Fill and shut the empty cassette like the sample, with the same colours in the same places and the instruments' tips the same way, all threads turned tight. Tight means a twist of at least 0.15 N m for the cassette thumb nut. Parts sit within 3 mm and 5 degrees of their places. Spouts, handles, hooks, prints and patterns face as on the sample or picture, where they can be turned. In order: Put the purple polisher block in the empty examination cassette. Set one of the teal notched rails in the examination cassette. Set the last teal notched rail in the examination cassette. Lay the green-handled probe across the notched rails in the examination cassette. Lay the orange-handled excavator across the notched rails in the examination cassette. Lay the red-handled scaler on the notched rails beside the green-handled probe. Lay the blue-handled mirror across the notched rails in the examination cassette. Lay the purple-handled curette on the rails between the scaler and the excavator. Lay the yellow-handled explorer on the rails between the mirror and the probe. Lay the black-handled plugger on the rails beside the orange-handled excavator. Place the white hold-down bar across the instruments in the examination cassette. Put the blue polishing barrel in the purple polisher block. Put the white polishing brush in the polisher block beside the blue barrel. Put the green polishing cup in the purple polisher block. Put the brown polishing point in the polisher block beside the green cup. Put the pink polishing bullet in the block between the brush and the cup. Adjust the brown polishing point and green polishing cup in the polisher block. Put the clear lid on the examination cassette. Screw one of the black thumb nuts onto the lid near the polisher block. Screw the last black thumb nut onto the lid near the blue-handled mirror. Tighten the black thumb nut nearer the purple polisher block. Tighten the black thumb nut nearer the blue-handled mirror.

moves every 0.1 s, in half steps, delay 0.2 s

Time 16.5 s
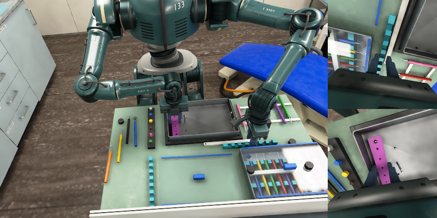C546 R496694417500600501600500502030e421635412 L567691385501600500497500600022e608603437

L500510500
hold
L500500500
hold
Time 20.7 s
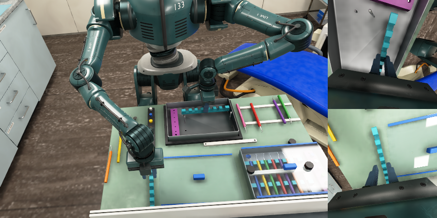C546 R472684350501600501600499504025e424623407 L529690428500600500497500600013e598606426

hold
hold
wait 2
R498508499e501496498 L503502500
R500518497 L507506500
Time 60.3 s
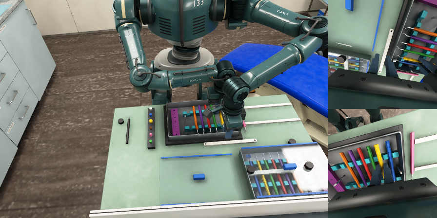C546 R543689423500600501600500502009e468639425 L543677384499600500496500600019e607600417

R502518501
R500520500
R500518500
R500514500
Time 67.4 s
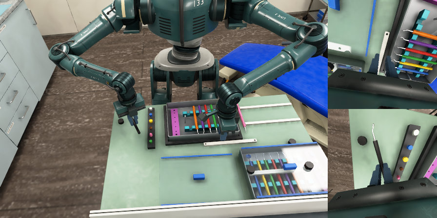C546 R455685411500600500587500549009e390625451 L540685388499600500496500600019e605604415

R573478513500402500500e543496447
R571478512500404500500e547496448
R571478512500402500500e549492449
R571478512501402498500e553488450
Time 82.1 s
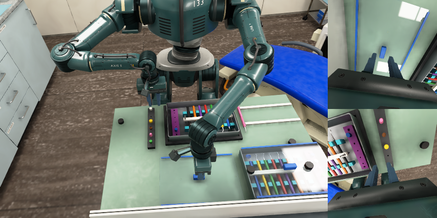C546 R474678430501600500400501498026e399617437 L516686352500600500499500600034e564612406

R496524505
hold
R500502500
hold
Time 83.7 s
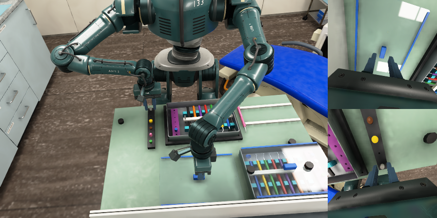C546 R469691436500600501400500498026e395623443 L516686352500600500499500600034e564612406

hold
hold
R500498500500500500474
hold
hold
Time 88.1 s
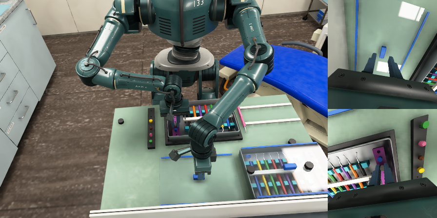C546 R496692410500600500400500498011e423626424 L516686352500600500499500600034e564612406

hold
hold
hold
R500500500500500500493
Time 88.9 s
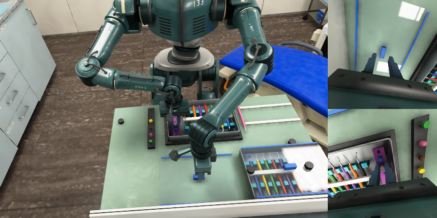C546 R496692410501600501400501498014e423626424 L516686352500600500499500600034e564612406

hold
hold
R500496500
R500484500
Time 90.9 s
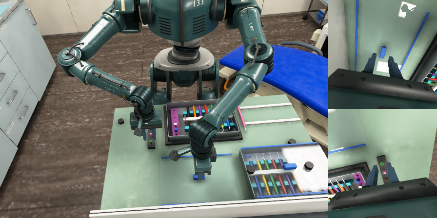C546 R471685391500600500400500498026e407619430 L516686352500600500499500600034e564612406

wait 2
R501508498
R501518498
R500524500
R500528500
R500526500
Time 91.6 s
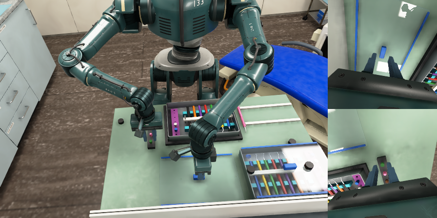C546 R471687391500600500400500498026e408619430 L516686352500600500499500600034e564612406

R500520500
hold
hold
R500500500
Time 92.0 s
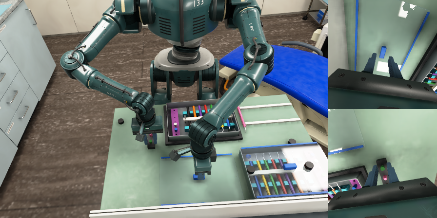C546 R471692391500600500400500498026e409622431 L516686352500600500499500600034e564612406

hold
R500500500500500500474
hold
hold
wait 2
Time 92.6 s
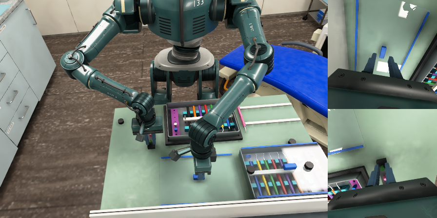C546 R471692391500600500400500498012e409622431 L516686352500600500499500600034e564612406

hold
R500498500
R500490500
R500476500
R502452504
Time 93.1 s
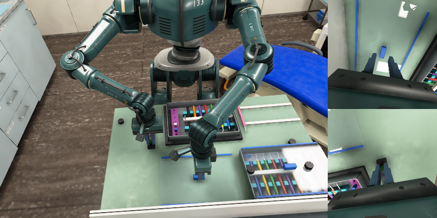C546 R471692391500600500400500498010e409622431 L516686352500600500499500600034e564612406

R509436512e494466495
R530444536
R548466562
R561488575
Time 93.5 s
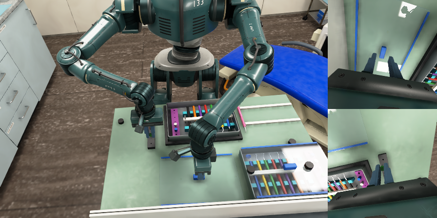C546 R472681393501600499400501498010e407618430 L516686352500600500499500600034e564612406

R565502580503500500500
R563506582
R561508578
R553522566
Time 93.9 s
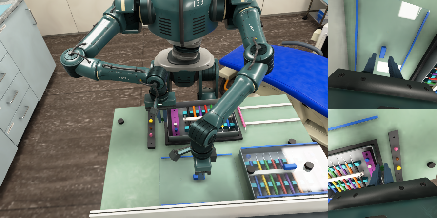C546 R485679410500600500400500498010e411618427 L516686352500600500499500600034e564613406

R539534551
R521536529
R507528510e508508499
R502516501e503500500
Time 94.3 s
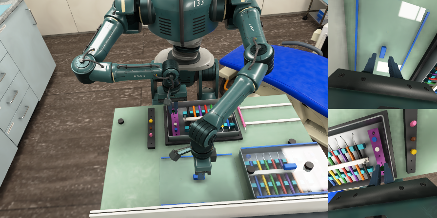C546 R495684423500600501400500498010e420623424 L516686352500600500499500600034e564612406

hold
hold
hold
hold
hold
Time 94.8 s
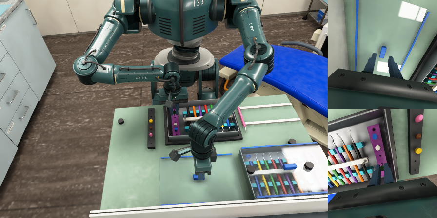C546 R496687423500600501400500498010e421624424 L516686352500600500499500600034e564612406

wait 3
R500506500
R500510500500500497500
R500510500
R500508500
R500508500
R500508500
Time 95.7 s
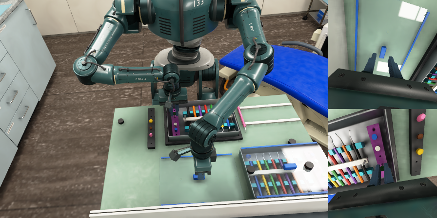C546 R496689423501600501400501498010e420625425 L516686352500600500499500600034e564612406

R499510502
R499512502
R500508500
hold
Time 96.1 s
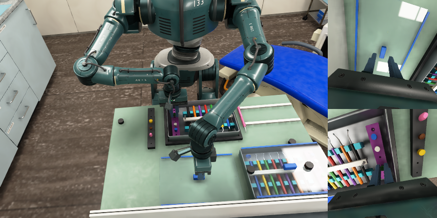C546 R495691423501600501400501498010e420626425 L516686352500600500499500600034e564612406

hold
R500500500500500500510
R500500500500500500503
hold
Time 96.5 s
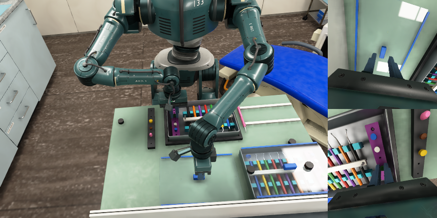C546 R495692423501600501400501498010e420627425 L516686352500600500499500600034e564612406

hold
hold
hold
R500500500500500500506
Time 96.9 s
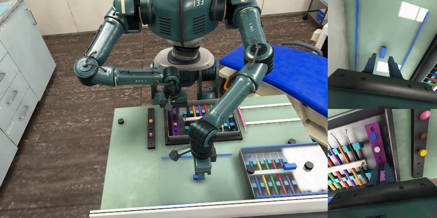C546 R495692423501600501400501498013e420627425 L516686352500600500499500600034e564612406

hold
hold
R500492500
R500482500
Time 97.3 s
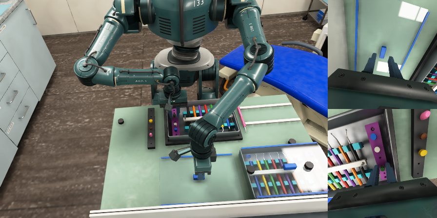C546 R495692423501600501400501498019e420627425 L516686352500600500499500600034e564612406

R497462498
R492438497500500500507
R472438484
R442456468
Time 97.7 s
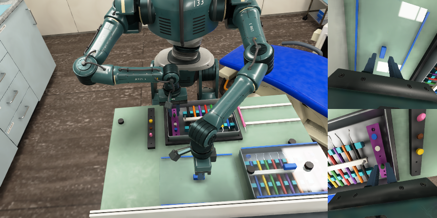C546 R495687423501600501400501498019e420624425 L516686352500600500499500600034e564612406

R419476455502500501500
R411490452
R422510457
R437532467499500502500
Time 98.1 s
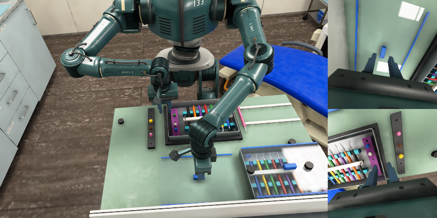C546 R484677417501600501400501498026e409617429 L516686352500600500499500600034e564612406

R460540479
R482534491
R497522498
hold
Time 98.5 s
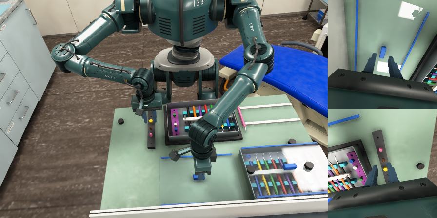C546 R470682409501600501400501498026e401617436 L516686352500600500499500600034e564612406

hold
hold
hold
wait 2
R500508500
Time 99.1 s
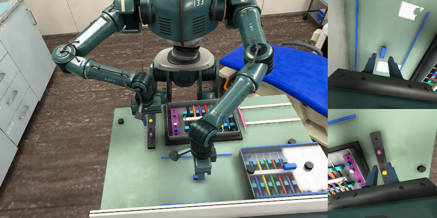C546 R470685409501600500400501498026e401619436 L516686352500600500499500600034e564612406

R500518500
R502524501
R500526500
R500526500
R500520500
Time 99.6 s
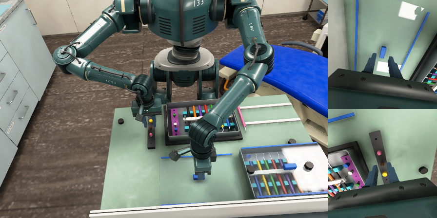C546 R470688409501600500400501498026e401620436 L516686352500600500499500600034e564612406

R500510500
hold
hold
R500500500
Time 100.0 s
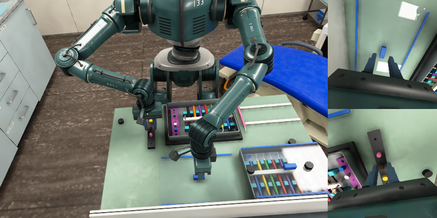C546 R470692409501600500400501498026e402622436 L516686352500600500499500600034e564612406

R500500500500500500474
hold
hold
hold
hold
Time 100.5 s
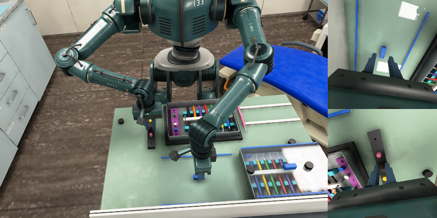C546 R470692409501600500400501498013e402622436 L516686352500600500499500600034e564612406

hold
R500498500
R500488500
R502472501
R510450507
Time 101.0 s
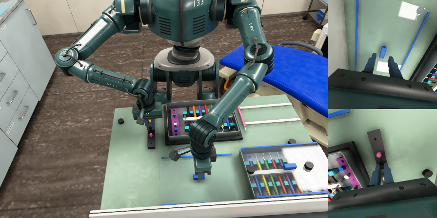C546 R470692409501600500400501498010e402622436 L516686352500600500499500600034e564612406

R522436517
R549450538
R573474556502500501500e546496460
R583488566
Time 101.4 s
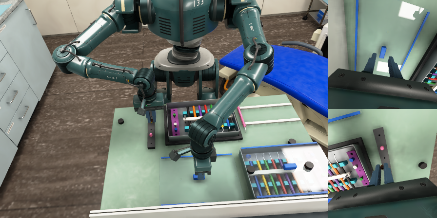C546 R474681412501600500400501498010e402618435 L516686352500600500499500600034e564612406

R581496565
R567518554
R548538539
R524542521
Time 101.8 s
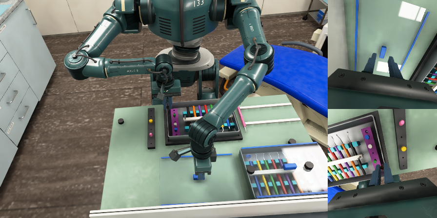C546 R491679426500600501400500498010e414620426 L516686352500600500499500600034e564612406

R508532506
R500518500
R500506500
hold
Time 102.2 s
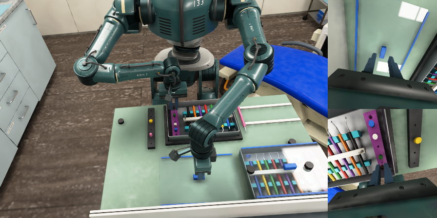C546 R495687430500600501400500498010e421625425 L516686352500600500499500600034e564612406

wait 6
R500506500
R500510500
R500510500
R500508500
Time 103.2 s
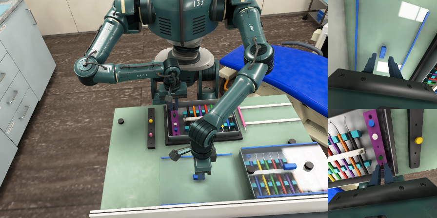C546 R495688430500600501400500498010e421626425 L516686352500600500499500600034e564612406

R500508500
R500508500
R499510502
R500512500500500497500
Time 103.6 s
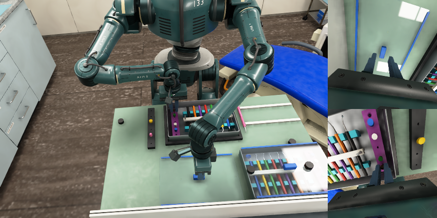C546 R495690430500600501400500498010e421627425 L516686352500600500499500600034e564612406

R500508500
R500502500500500500500
R500500500
hold
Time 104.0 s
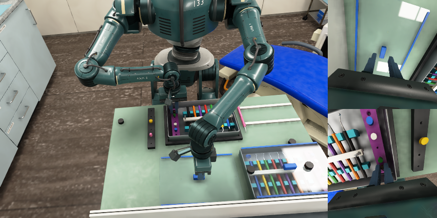C546 R495692430501600501400501498010e420628426 L516686352500600500499500600034e564612406

R500500500500500500510
R500500500500500500503
hold
hold
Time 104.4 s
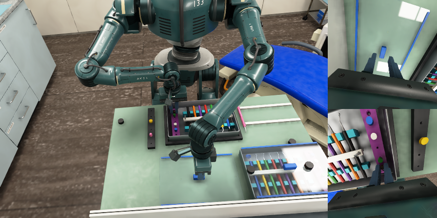C546 R495692430501600501400501498010e420628426 L516686352500600500499500600034e564612406

hold
hold
R500500500500500500506
hold
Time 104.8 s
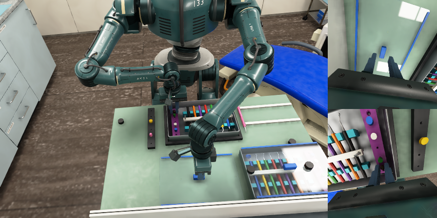C546 R495692430501600501400501498013e420628426 L516686352500600500499500600034e564612406

hold
hold
hold
R500494500
R500482500
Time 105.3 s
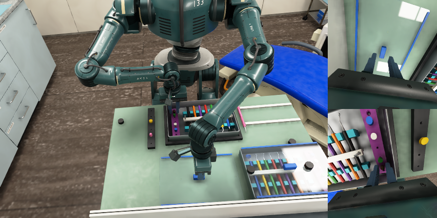C546 R495692430501600501400501498019e420628426 L516686352500600500499500600034e564612406

R497462498
R495440494500500500507
R481438475
R459454451
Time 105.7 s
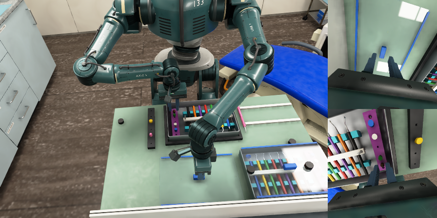C546 R495686429501600501400501498019e420626425 L516686352500600500499500600034e564612406

R441474432
R436490426
R435498424
R434502422499500502500
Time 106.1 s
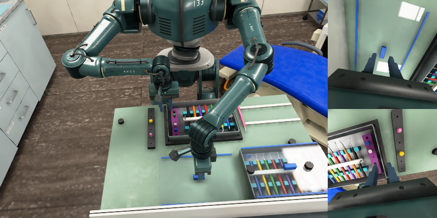C546 R486677418501600501400501498026e412618427 L516686352500600500499500600034e564612406

R443514433
R456532449
R473540469
R489534489
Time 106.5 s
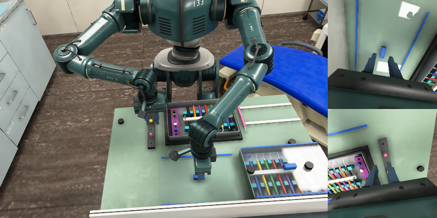C546 R473679403501600501400501498026e405616432 L516686352500600500499500600034e564612406

R498520499
hold
hold
R500500500
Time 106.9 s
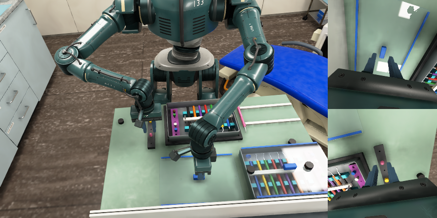C546 R470685400500600500400500498026e404619433 L516686352500600500499500600034e564612406

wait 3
R500508500
R500518500
R500526500
R500528500
R500524500
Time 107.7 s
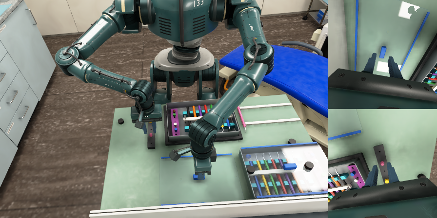C546 R470687400500600500400500498026e404620433 L516686352500600500499500600034e564612406

R500520500
hold
hold
hold
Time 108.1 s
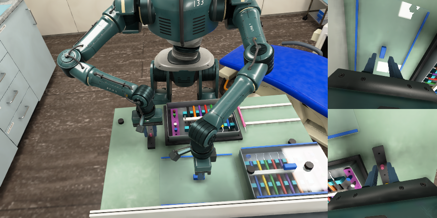C546 R470692400500600500400500498026e405622433 L516686352500600500499500600034e564612406

R500500500
R500500500500500500474
hold
hold
hold
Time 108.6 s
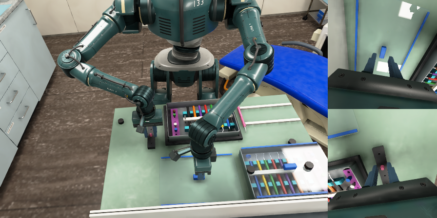C546 R470692400500600500400500498023e405623433 L516686352500600500499500600034e564612406

hold
hold
R500498500
R500488500
R500472500e498480496
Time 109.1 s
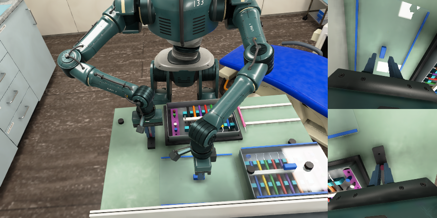C546 R470692400500600500400500498011e405623433 L516686352500600500499500600034e564612406

R506448502
R517432511
R544444529
R570468547
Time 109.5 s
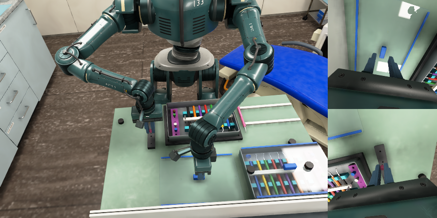C546 R471684400501600500400501498011e404619433 L516686352500600500499500600034e564612406

R586486556
R588500556
R572526548
R550546533
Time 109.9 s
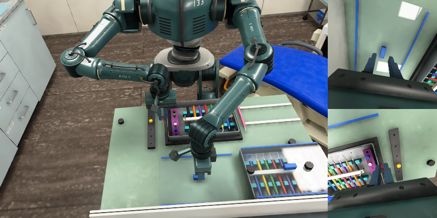C546 R487678411500600500400500498011e412617427 L516686352500600500499500600034e564612406

R525544517
R508532506
R500518500
hold
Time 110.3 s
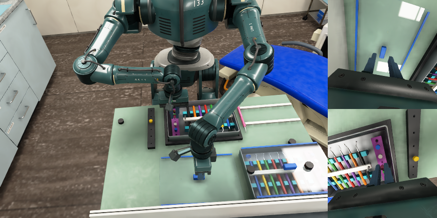C546 R496686417500600501400500498011e421623424 L516686352500600500499500600034e564612406

hold
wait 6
R500504500
R500510500
R502510501
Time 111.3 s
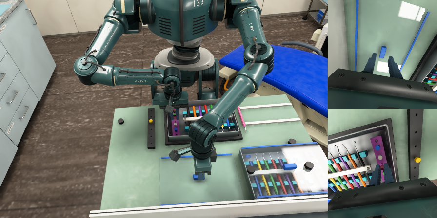C546 R496687417500600501400500498011e421625424 L516686352500600500499500600034e564612406

R502508501
R500508500
R498508499
R498510499
